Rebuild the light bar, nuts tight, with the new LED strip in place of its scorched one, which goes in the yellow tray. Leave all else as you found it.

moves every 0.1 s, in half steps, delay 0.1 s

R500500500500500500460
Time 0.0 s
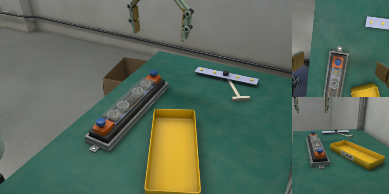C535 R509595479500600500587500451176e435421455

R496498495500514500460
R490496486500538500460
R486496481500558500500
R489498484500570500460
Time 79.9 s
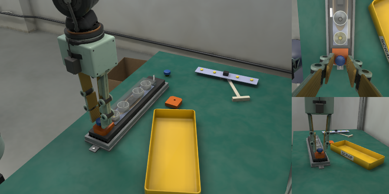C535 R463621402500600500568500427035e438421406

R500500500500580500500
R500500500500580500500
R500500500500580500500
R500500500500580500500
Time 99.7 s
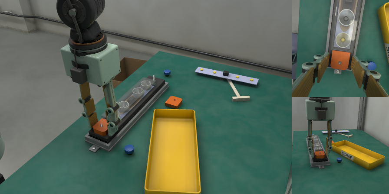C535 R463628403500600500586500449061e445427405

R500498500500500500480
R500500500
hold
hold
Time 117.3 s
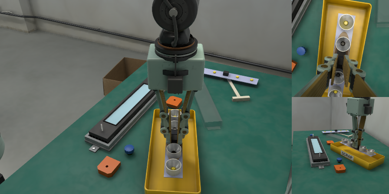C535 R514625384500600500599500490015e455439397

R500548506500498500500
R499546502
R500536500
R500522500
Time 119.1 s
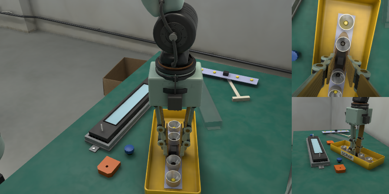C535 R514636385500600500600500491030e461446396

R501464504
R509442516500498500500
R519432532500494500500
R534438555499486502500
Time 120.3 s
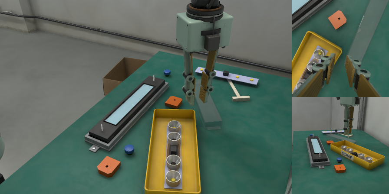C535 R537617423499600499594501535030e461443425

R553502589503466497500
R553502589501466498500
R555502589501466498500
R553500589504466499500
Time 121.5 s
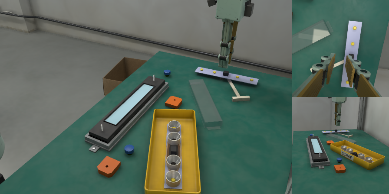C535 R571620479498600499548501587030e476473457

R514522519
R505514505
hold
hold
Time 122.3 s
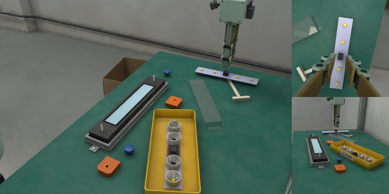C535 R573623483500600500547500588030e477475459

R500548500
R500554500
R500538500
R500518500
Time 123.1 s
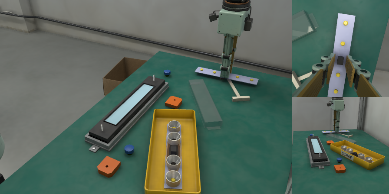C535 R573634483500600501547499588030e480481459

R500498500500500500500
R500500500
hold
hold
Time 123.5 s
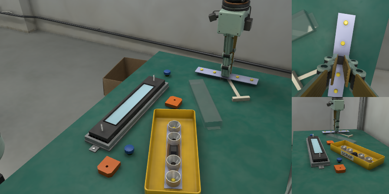C535 R573634483501600501547499588015e479481459

hold
R500500500500500500495
R500500500500500500504
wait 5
R500494500
R498486499
R493464496500502500500
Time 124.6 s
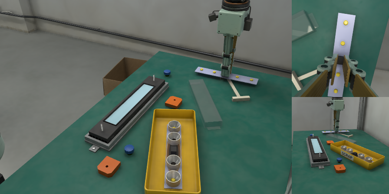C535 R573633483501600501547499588015e479480459

R483444492500506500500
R459432478501518502500
R435438466501528502500
R419454456501540502500
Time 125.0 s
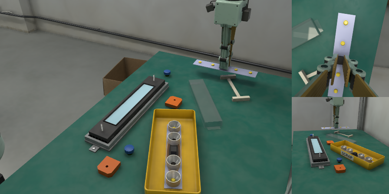C535 R567621480502600501556498583015e471464455

R410470452499550504500
R406484451498554507500
R406492451498554507500
R406496451498554507500
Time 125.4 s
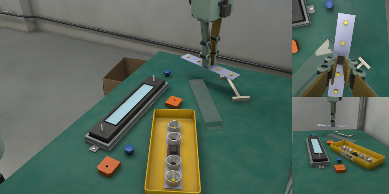C535 R547615470503600501582497557015e461447450

R405500449498554507500
R405500449498554507500
R406500451499554504500
R404500452499554504500
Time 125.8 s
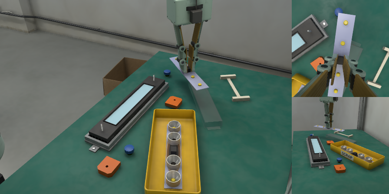C535 R527615459502600500598498519015e453436444

R403500450500554506500
R407502449498556507500
R408504451498554507500
R406506451499550504500
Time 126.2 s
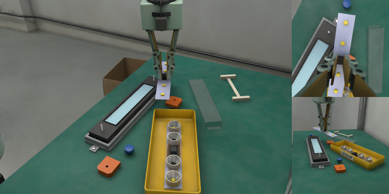C535 R506615448502600500597498477015e446428438

R408510451499542504500
R418514456499530504500
R432520465497518505500
R454522477497508505500
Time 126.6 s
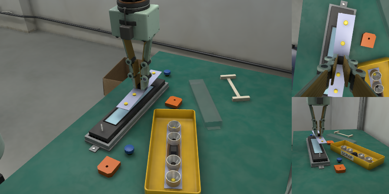C535 R487618438502600500587499451015e442424433

R478522487
R493514496
hold
hold
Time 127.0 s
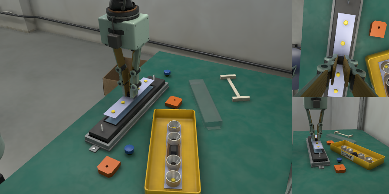C535 R483621436500600499586500450015e444425432

R500500500500502500500
hold
hold
R500514500
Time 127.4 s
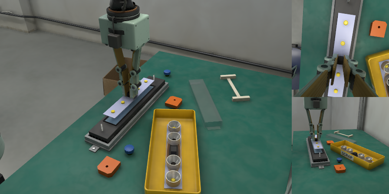C535 R483621436500600499586500449015e444425432

R500526500
R502526499
R500516500
R500512500
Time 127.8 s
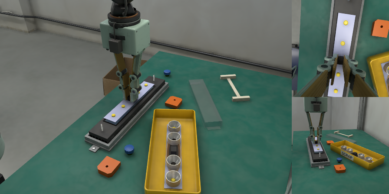C535 R483626436499600499586500449015e448429433

R500512500
hold
hold
hold
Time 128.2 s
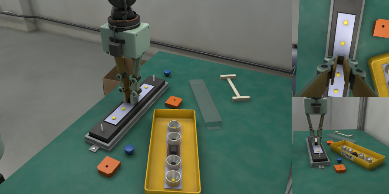C535 R483628436500600499586500449015e449430433

R500502500500500500515
hold
hold
hold
hold
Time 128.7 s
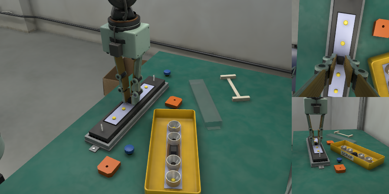C535 R483628436500600499586500449030e449430433

hold
R500500500
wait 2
R500484500
R503466495500500500521
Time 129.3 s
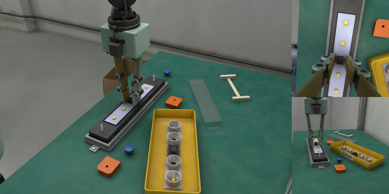C535 R483628436500600499586500449030e448429433

R510452475500498500500
R521450449500494500500
R529462424501490502500
R534476412500486500500
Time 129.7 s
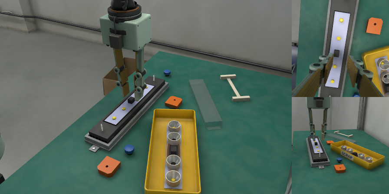C535 R486617428500600500588500452051e442423424

R537490407500484500500
R536494405498484501500
R538498405498482501500
R536500405498482499500
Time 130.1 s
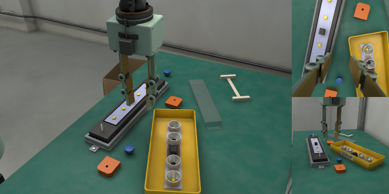C535 R493615408499600501593501463051e443425410

R536500405498482499500
R538504405497482497500
R538506405496482499500
R534508406496484499500
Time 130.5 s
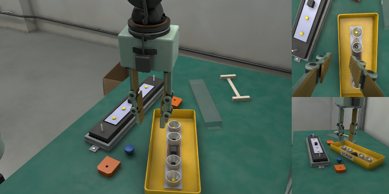C535 R501615387499600502597501476051e445429397

R537514407497484497500
R533522410497484497500
R529532424496490499500
R522538444496494499500
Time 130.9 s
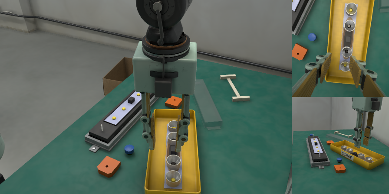C535 R509618367499600502599501488051e449436384

R514536467
R505528486
R503516497
hold
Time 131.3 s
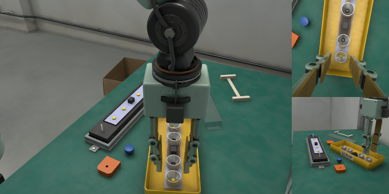C535 R511625361499600501599501490051e452441381

hold
hold
R501522502
R501542502
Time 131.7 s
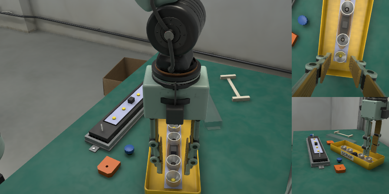C535 R511626361500600500599500490051e453442381

R502544499
R500530500
R500520500
R500516500
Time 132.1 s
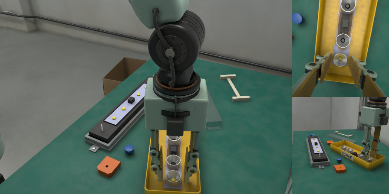C535 R511634361499600500599501490051e457447380

hold
hold
hold
R500500500500500500479
hold
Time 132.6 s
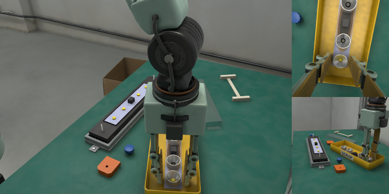C535 R511635361500600500599500490051e458447380

hold
hold
hold
hold
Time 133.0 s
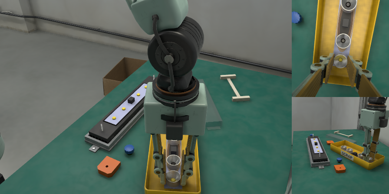C535 R511635361500600500599500490035e458448380

R500500500500500500493
R500500500500500500504
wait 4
R500490500
R499476502
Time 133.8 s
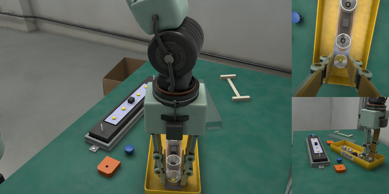C535 R511635361500600500599500490035e458448380

R494454508
R484438519500504500500
R466438542501510502500
R453448563501516502500
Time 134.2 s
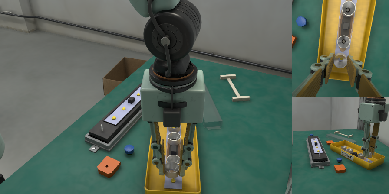C535 R509624364501600500599499487035e450437385

R443464574501520502500
R439476579501520502500
R437488581503520503500
R435496582504520505500
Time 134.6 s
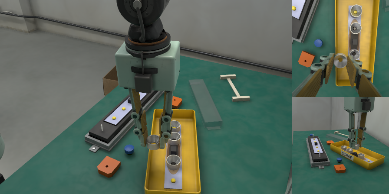C535 R498617378502600498597498475035e444428393

R437500581503522503500
R437502581503522503500
R437504581503520503500
R437506580503518503500
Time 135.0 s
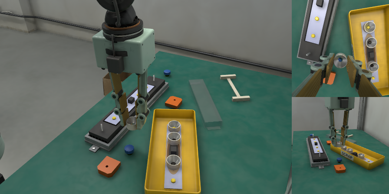C535 R483617398501600499591498458035e439422407

R443510572503514503500
R452512561503510503500
R469516539
R481516522
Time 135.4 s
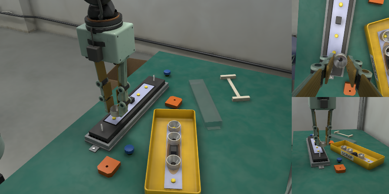C535 R472619413501600499586499449035e439421416

R492512508
hold
hold
hold
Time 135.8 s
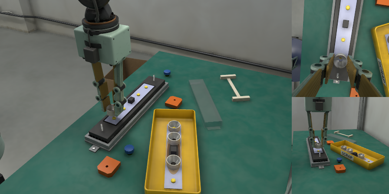C535 R470621415499600500586500449035e441422416

R502510501
R502522501
R502526499
R500520500
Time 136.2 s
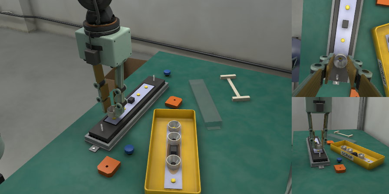C535 R471624415499600500586501449035e444425416

R498514501
R500512500
hold
R500502500
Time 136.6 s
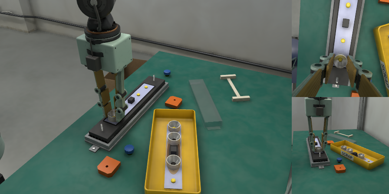C535 R470627415500600500586500449035e446427416

hold
hold
R500500500
hold
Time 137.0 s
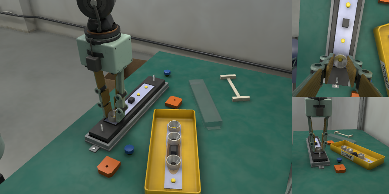C535 R470627415500600500586500449035e446427416

hold
hold
R500500500500500500516
hold
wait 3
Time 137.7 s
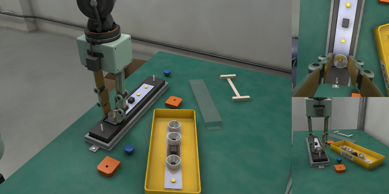C535 R470627415500600500586500449048e446427416

hold
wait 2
R500482500
R503464497
R521454480500496500500
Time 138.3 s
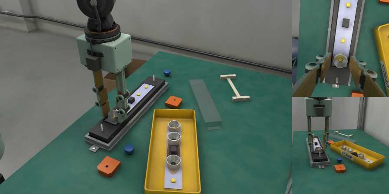C535 R470624415500600500586500449051e443424416

R545456459500492500500
R560468440500486500500
R569480433500480500500
R574492430500476500500
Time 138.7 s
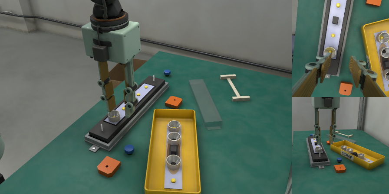C535 R480616405500600500590500457051e439422408

R574498428499476498500
R574502428498476499500
R574506430498476499500
R574512430497476497500
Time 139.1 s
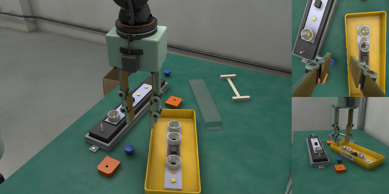C535 R497615389498600501597502474051e444428398

R570520431497478497500
R557532445497484497500
R543540459496490495500
R525538477496494495500
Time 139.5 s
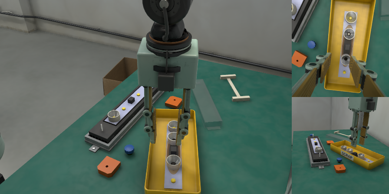C535 R510620376498600501599502488051e452437391

R511528489
R504514499
hold
hold
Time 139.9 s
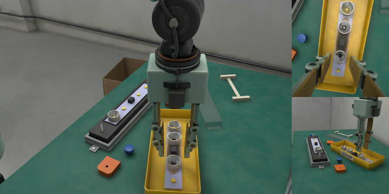C535 R513625374499600500600501490051e454440390

hold
R500522500
R498542501
R500546500
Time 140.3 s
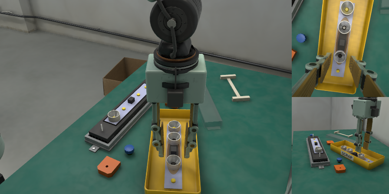C535 R513627374500600500600500490051e455441390

R500530500
R500520500
R498516501
hold
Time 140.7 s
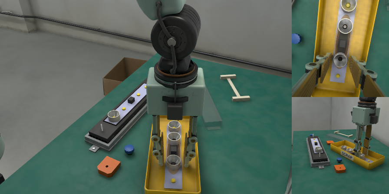C535 R513635374500600500600500490051e459446389

R500500500
hold
R502500499500500500479
hold
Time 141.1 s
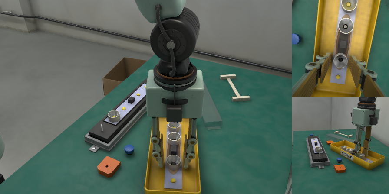C535 R513635374500600500600500490051e459446389

hold
hold
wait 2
R500500500500500500493
R500500500500500500504
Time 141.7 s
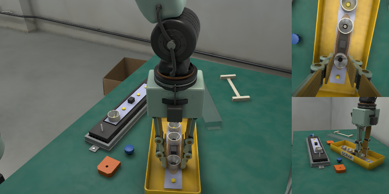C535 R513635374500600500600500490035e459446389

hold
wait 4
R500490500
R499476502
R491452513500502500500
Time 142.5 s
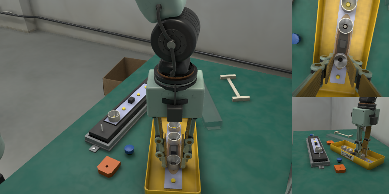C535 R513635374500600500600500490035e459446389

R482436526501506502500
R466434549501514502500
R451448570501520502500
R441466587501522502500
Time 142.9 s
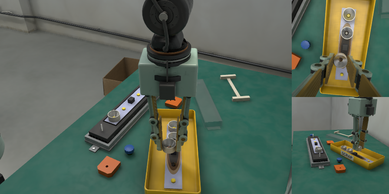C535 R507621382501600500598499483035e449432397

R437480590501524504500
R438492592503524503500
R436498592503524503500
R434502593503524503500
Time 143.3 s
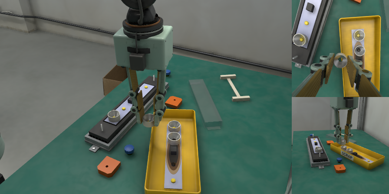C535 R494617402501600499594498465035e443425410

R438506592503524503500
R442510584503518503500
R451514571503512503500
R466516549
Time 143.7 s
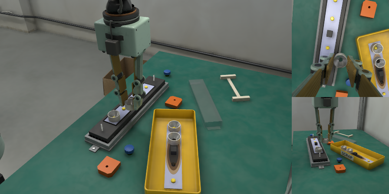C535 R481618421501600498587498451035e441422423

R479516529505502503500
R491512511
hold
hold
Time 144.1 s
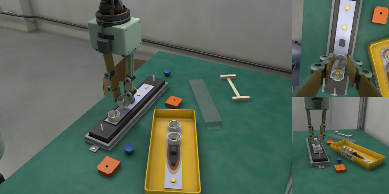C535 R477621426500600500586500449035e442423425

hold
R500512500
R500522500
R500524500
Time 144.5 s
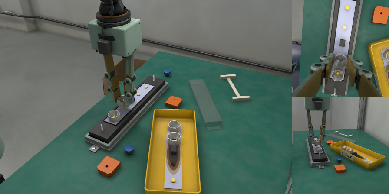C535 R477622426500600500586500449035e444425425

R498518501
R500516500
R500514500
hold
